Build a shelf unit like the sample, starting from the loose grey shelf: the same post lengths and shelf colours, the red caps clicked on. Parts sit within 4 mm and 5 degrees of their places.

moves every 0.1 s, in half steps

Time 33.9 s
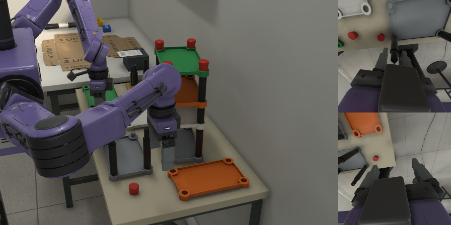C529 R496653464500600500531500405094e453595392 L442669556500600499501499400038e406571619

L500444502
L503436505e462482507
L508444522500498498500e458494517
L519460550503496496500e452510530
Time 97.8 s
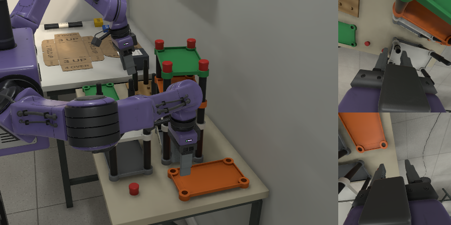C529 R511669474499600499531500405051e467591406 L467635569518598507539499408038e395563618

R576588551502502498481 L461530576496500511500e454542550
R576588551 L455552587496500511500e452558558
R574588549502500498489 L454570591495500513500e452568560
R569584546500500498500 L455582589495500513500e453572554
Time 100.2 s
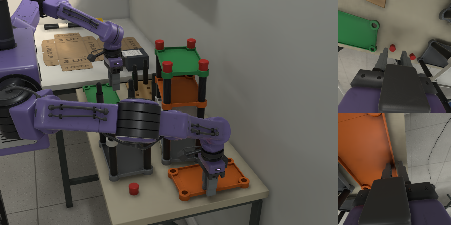C529 R532702488500600500530500405021e484606433 L448670606500600500539500408038e373594638

hold
R500500500500500500478
hold
hold
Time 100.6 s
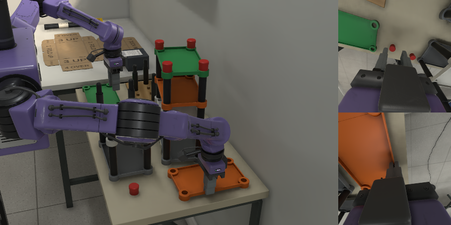C529 R532702488500600500530500405003e484607433 L448670606500600500539500408038e373594638

hold
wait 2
R500476500
R500448500
R500412500
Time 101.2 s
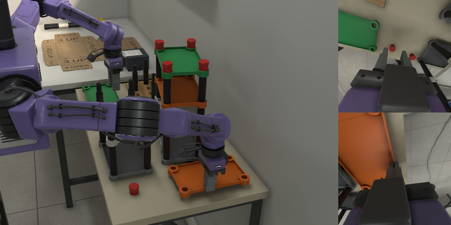C529 R533697488500600500530500405003e483605432 L448670606500600500539500408038e373594638

R498386500
R498370502
R500364500
R500362500
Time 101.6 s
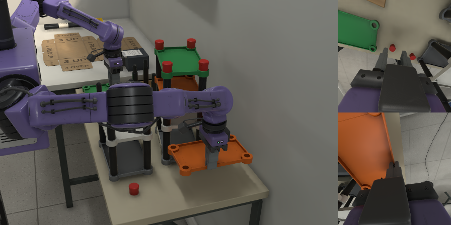C529 R532675488500600500530500405003e481595429 L448670606500600500539500408038e373594638

R496362499
R487364495500504500500
R472366489502508500500
R451376479502514500500
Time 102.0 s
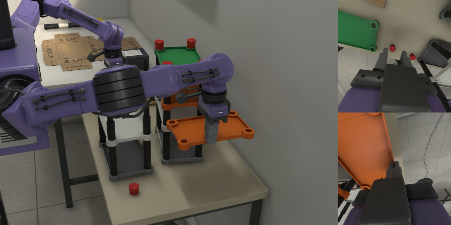C529 R530652487500600500527500404003e476584425 L448670606500600500539500408038e373594638

R432386471500520500500
R415400468500526502500
R401412465500532502500
R390426467500536502500
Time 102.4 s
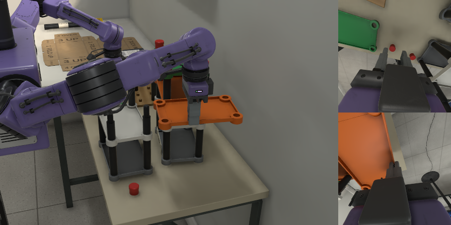C529 R515635481501600500512500401003e467578415 L448670606500600500539500408038e373594638

R382438470500540502500
R376450477502542502500
R377460483502546502500
R379470493502546500500
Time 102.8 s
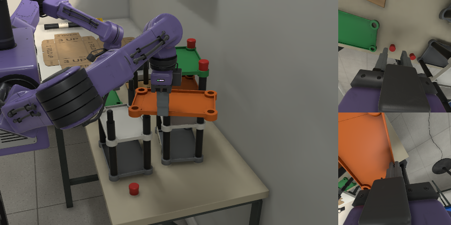C529 R494626478501600501486501401003e457578404 L448670606500600500539500408038e373594638

R385476505500546500500
R391484518500546502500e485506483
R397490529500546502500
R403496541502548502500
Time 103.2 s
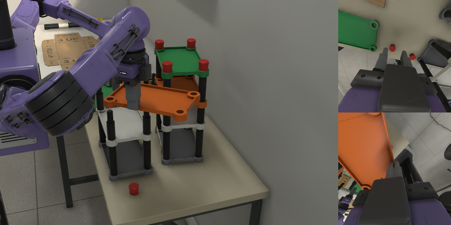C529 R476624481501600500460500408003e454578400 L448670606500600500539500408038e373594638

R409498550502548500500
R415502561502546500500
R421506573502546500500
R427512586502546500500
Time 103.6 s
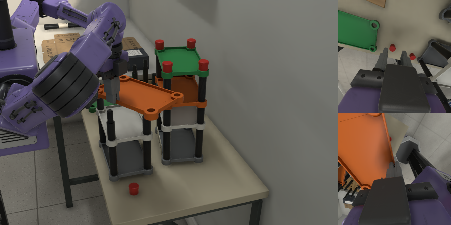C529 R461624491501600500436501423003e456573406 L448670606500600500539500408038e373594638

R433514597502546500500
R439518609504546501500
R445520618504546501500
R452524625504546501500
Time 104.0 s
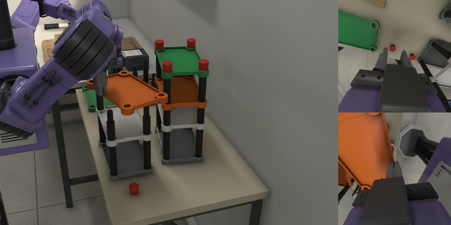C529 R451627509502600500417501444003e461563424 L448670606500600500539500408038e373594638

R459526629504544501500
R468528628504540501500
R473528619504534501500
R482526594502526500500
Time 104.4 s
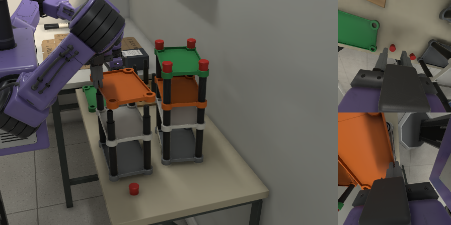C529 R446632530501600500407501464003e464559448 L448670607500600500539500408038e373594638

R487522567502518500500
R495516538
hold
hold
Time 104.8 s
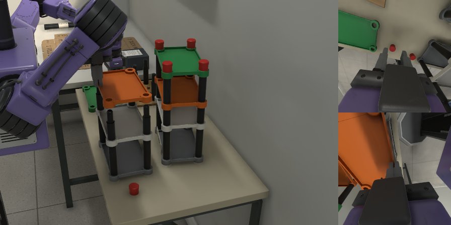C529 R445635537501600500405501469003e464560457 L448670606500600500539500408038e373594638

hold
hold
R500520500500502498500
R500540498
R500554498
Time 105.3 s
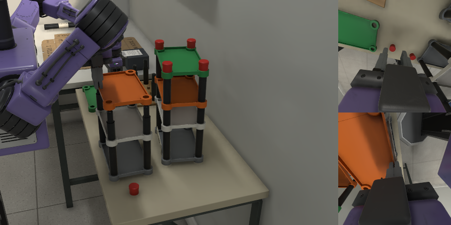C529 R445638537501600500405502470003e465561458 L448670606500600500539500408038e373594638

R500556498e510512514
R500548500e508510514
R500540500e506508511
R500524500e505506507
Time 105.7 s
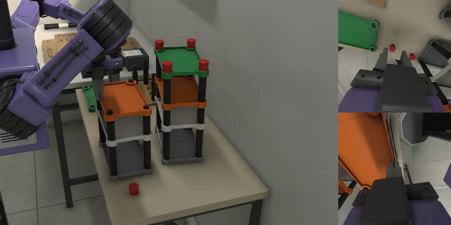C529 R445647537501600500405502470003e466563461 L448670606500600500539500408038e373594638

R500512498500500500500e502502502
R500502500
hold
R500500500
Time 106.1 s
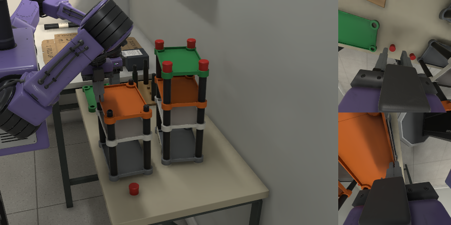C529 R445648537501600500405501470003e467563461 L448670606500600500539500408038e373594638

R500500500500500500519
hold
hold
hold
R500496500 L502500502
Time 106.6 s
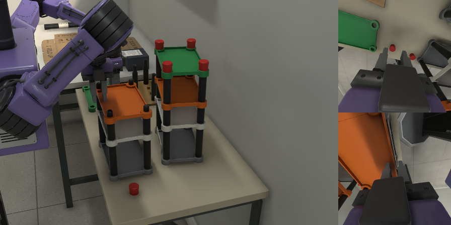C529 R445648537501600500405501470022e467563461 L448670606500600500539500408038e373594638

R500478500 L515496515
R500458498 L534492533
R508446487500496500500 L559488554
R519446473500492500500 L576484571e552480492
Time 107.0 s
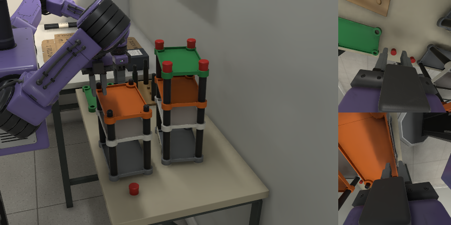C529 R446642536501600501405501470022e466562459 L453669611500600500539500408038e377591637

R536456448500482500500 L588484584
R553464423500472500500 L591484588
R570480401500466500500 L595484589
R576492388498462500500 L595484589
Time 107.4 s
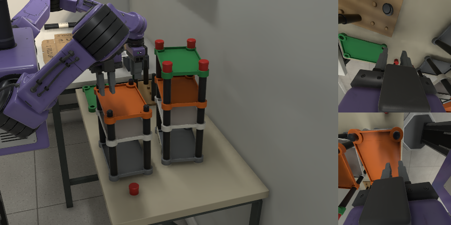C529 R454636525501600501410502457022e466562443 L468666626499600499539500408038e388588635

R579504385498460502500 L592490586e579506478
R579514385498460502500 L584496581e577516478
R578522387498460500500 L565504565e563520481
R578528387498460500500 L544510545
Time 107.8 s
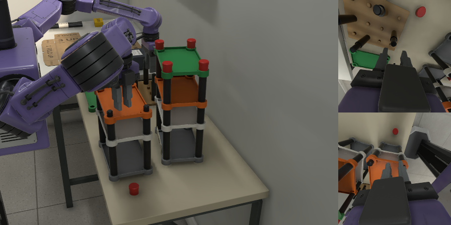C529 R469638503500600502424501434022e465568422 L484666641499600499539499408038e402590631

R577536384496460499500 L524508523
R576542386496460499500 L510504510
R574550390496462499500
R573558394498462500500
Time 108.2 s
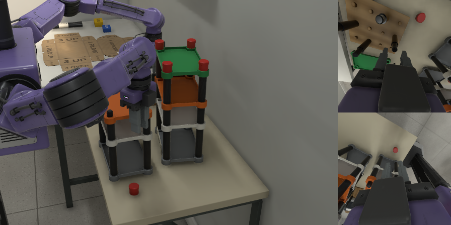C529 R482645484500600501442501419022e460578405 L486666643500600500539500408038e406591630

R570568397498464500500
R567580403498466500500
R556590417496472497500
R545596435496478497500
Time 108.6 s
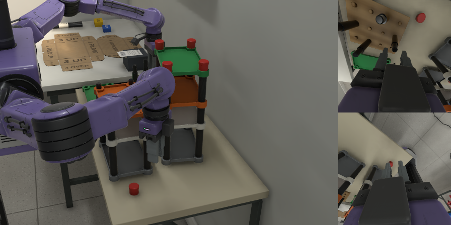C529 R493659468500600501458501409022e455590395 L486666643500600500539500408038e406591630

R528586459498486498500
R515568476498492500500
R506540489
hold
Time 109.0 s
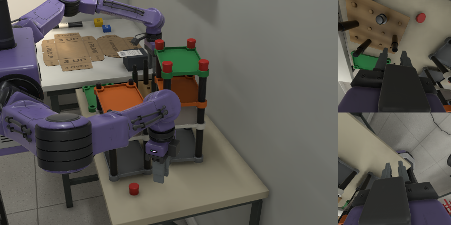C529 R496669464499600500463500407022e455594393 L486666643500600500539500408038e406591630

hold
hold
L500516500
L502532500
L502546500
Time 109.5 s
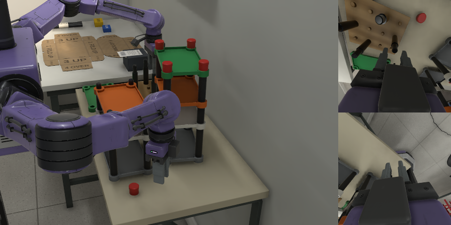C529 R496670464500600500463500407022e455594394 L486669643500600500539500408038e406592630

L502548500
L500544500
L500536500
L500522500
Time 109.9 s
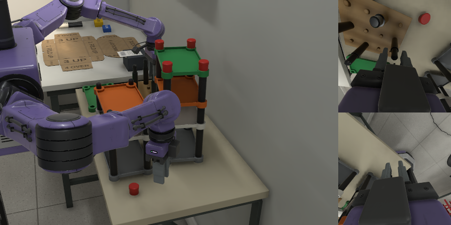C529 R496670464500600500463500407022e455594394 L486676643500600500539500408038e408595630

hold
hold
L498500500500502498462
hold
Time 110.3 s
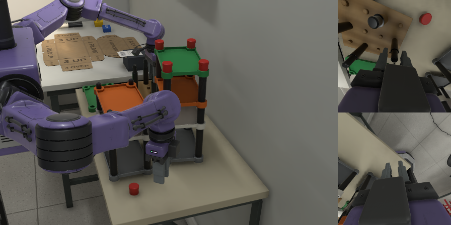C529 R496670464500600500463500407022e455594394 L486678643500600500539500408038e408595630

hold
hold
hold
hold
L500474500
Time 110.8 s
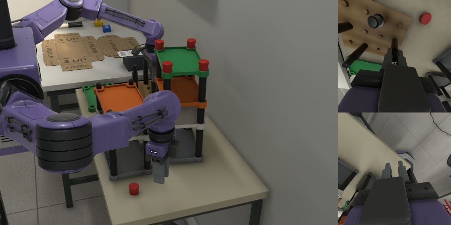C529 R496670464500600500463500407022e455594394 L486678643500600500538500408017e408595630

L500448498e490482500
L499412494e484468499
L497392485e480462498
R500500500 L493378470500502502500e477452494
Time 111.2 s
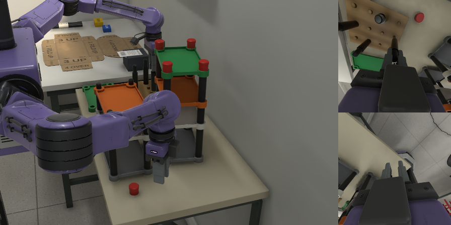C529 R496670464500600500463500407022e455594394 L486663642501600500538500408017e405590630

L490376455500504502500e475450491
L487380439500506502500e476448489
L484388426500506502500
L480396413500508500500
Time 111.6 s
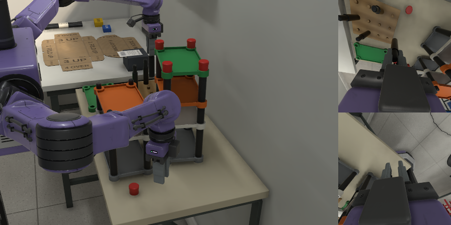C529 R496670464500600500463500407022e455594394 L484642631500600500536500407017e400582628

L478406402500508500500
L477416394500510502500
L476424388500510502500e486456475
L475432383500510502500e490460476
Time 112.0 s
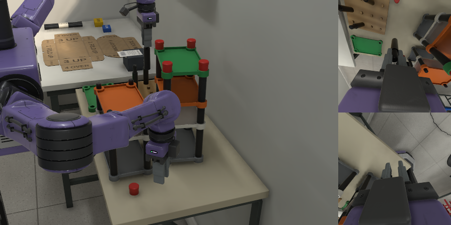C529 R496670464500600500463500407022e455594394 L480629616501600501531500405017e397573625

L474438379498510502500
L472446377498510502500
L471452374498510502500
L472456370500510500500e501460462
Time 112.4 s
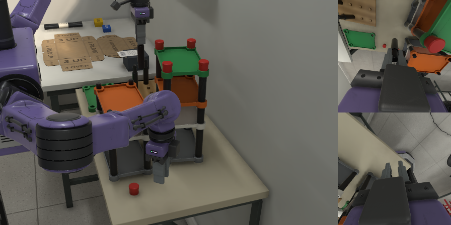C529 R496670464500600500463500407022e455594394 L476619595500600500525500403017e395565619

L472460369500512500500
L472466369500512502500
L470470368498512502500
L470474366498510502500e516464450
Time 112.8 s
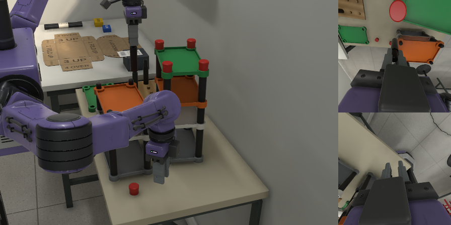C529 R496670464500600500463500407022e455594394 L471612570500600500518500402017e397558611

L470478366498510500500e518468448
L470482366498512500500e521470443
L472486369498512500500e522472437
L472488367498512500500e523474431
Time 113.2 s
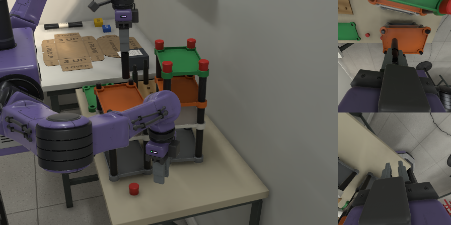C529 R496670464500600500463500407022e455594394 L466609547500600500511500401017e400552601

L470492366498510500500e526476428
L470496366498510500500e527478424
L470500366500512500500e527484420
L471506372498512500500
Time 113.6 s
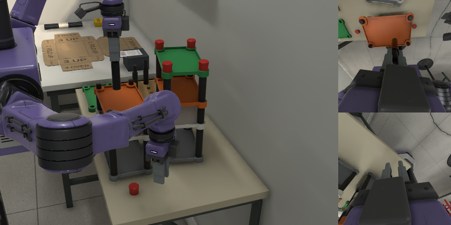C529 R496670464500600500463500407022e455594394 L461608524501600501505501400017e404548588

L476512381498510500500
L481518409498508500500
L488522437
L494516466
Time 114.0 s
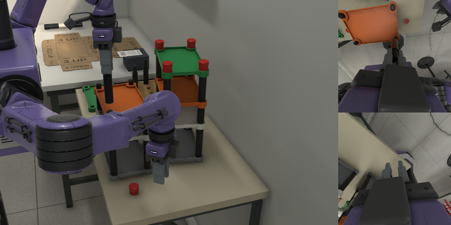C529 R496670464500600500463500407022e455594394 L457611509501600500500500400017e407547577

hold
L498502498
hold
hold
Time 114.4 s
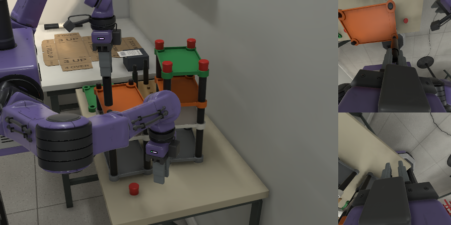C529 R496670464500600500463500407022e455594394 L457612508501600500500500400017e408548576

L500516502
L501530504
L501542504e515508507
L500544502
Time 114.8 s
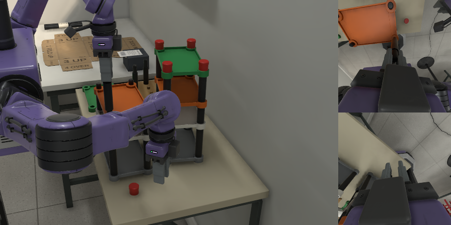C529 R496670464500600500463500407022e455594394 L457617508501600500500500400017e409548576

L500540500
L500532500
L500520500
hold
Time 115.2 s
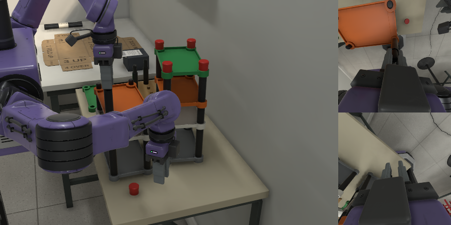C529 R496670464500600500463500407022e455594394 L457622508501600500500500400017e411549576

hold
hold
L500504502500500502521
hold
hold
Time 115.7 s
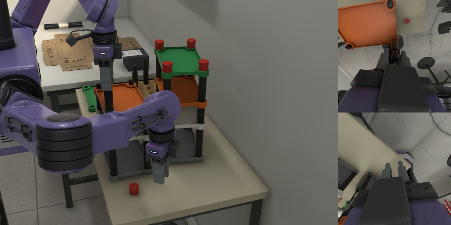C529 R496670464500600500463500407022e455594394 L457622508500600500500500400038e411549576

L500500500
L500486500
L500462500
L500444502
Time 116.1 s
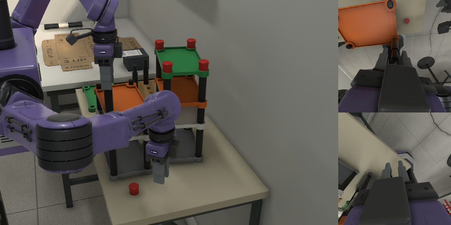C529 R496670464500600500463500407022e455594394 L457620508500600500500500400038e410549576

L499436506
L500448522e484494517
L501466547e485498538
L503488580500498500500e480504563
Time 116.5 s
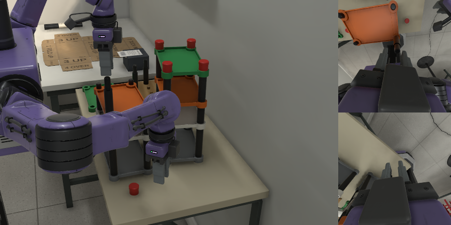C529 R496670464500600500463500407022e455594394 L457611512500600499500499400038e407548579

L506508611e474510583
L506520629500496500500e470516594
L505530635e467524598
L505534635502496500500e466530595
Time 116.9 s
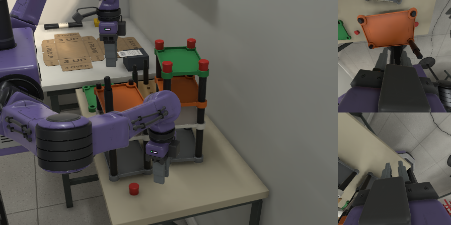C529 R496670464500600500463500407022e455594394 L458613532500600499502499400038e402550595

L505538635e465536591
L505542635502496500500e463540587
L505544635e462544582
L505546635502496500500e461548578
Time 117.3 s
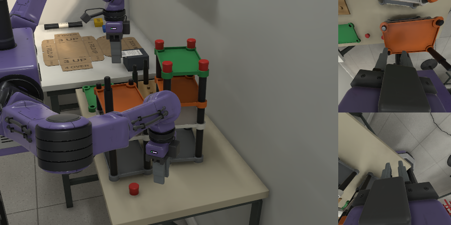C529 R496670464500600500463500407022e455594394 L459619552500600499504499400038e396557610

L505546633e462552572
L505546633502496500500e461556568
L505546633e462558562
L505548633502496500500e463560556
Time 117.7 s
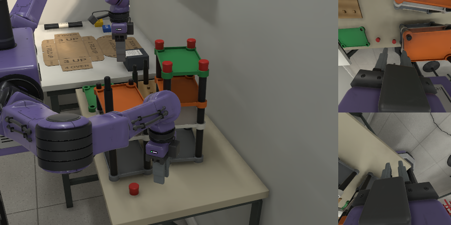C529 R496670464500600500463500407022e455594394 L460628578500600499506499400038e389567623

L505550633e464560550
L507550634502496500500e465560544
L507550634e468560539
L505550633502496500500e471558533
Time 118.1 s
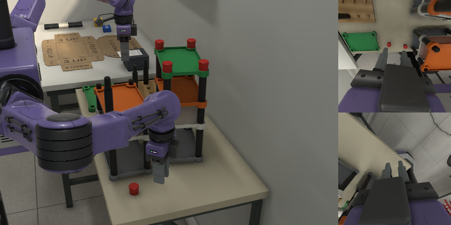C529 R496670464500600500463500407022e455594394 L461637601500600499508499400038e383577631

L505552633
L505552633502496500500
L508552632
L506554631502496500500
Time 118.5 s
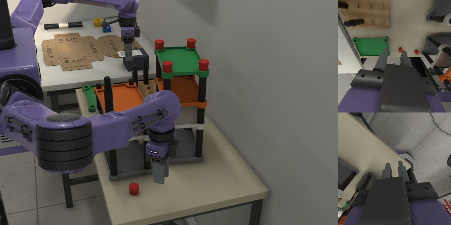C529 R496670464500600500463500407022e455594394 L462645621500600499509499400038e379586635

L508554632502496498500e500536512
L505556633e506536511
L505556633502496498500e517528507
L506556629e526524505
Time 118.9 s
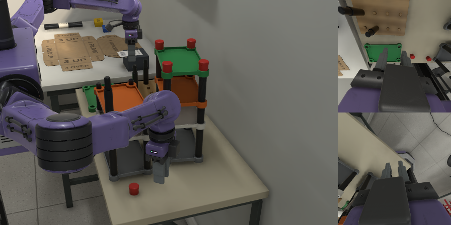C529 R496670464500600500463500407022e455594394 L463654643500600499511499401038e380592637

L507556623e534522502
L507550605502498500500
L504542578
L503528549502498498500
